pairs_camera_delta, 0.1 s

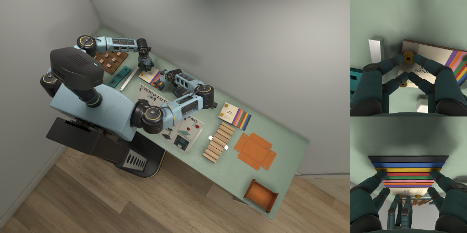R -102 -254 1359, -47 -5 88, -54 80 -24, 76, tips 19 -46 131, 19 46 131, -19 46 131, -19 -46 131. L -199 -337 1380, -2 37 93, 92 37 -13, 14, tips 19 15 130, 19 -16 131, -19 -5 127, -19 5 127. Base. Camera 2009, -2 -30 -95

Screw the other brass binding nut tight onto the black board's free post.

R: position x=+0 y=+2 z=+6 rotation rx=+0.0 ry=-0.1 rz=+0.0 grip=-2 thumb thumb_x=+0 thumb_y=-1 thumb_z=+0 index index_x=+0 index_y=-2 index_z=+1 middle middle_x=+0 middle_y=+1 middle_z=+0 ring ring_x=+0 ring_y=+0 ring_z=+0 | L: position x=-8 y=-7 z=+3 rotation rx=+0.7 ry=+11.3 rz=+36.3 grip=-14 thumb thumb_x=+0 thumb_y=-15 thumb_z=-6 index index_x=+0 index_y=+25 index_z=-12 middle middle_x=+0 middle_y=+14 middle_z=-8 ring ring_x=+0 ring_y=-14 ring_z=-7 | base forward=+0 left=+0 turn_left=+0.0
